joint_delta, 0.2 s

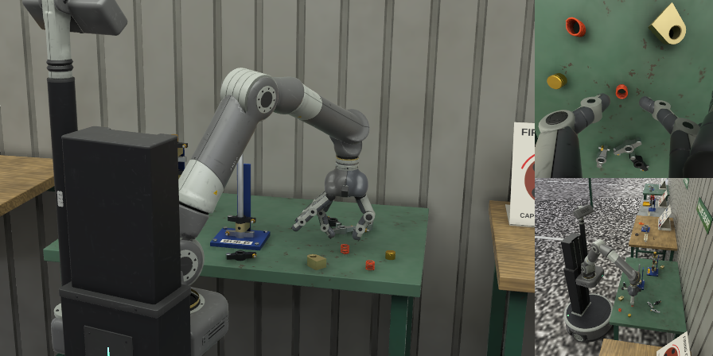R joints 30 27 12 89 -27 76 -142, 604 -202 61, 0 1 -100, -24 97 1, 44, tips 0 -33 176, 30 125 157, 0 34 178, -30 125 157. Torso joints 540. Base. Camera -1255 -839 757, 87 41 -27, 42 -91 1

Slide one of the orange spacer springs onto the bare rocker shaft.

R499498499502500495504494t500503499i500498502m500495499r500498502 B500500500
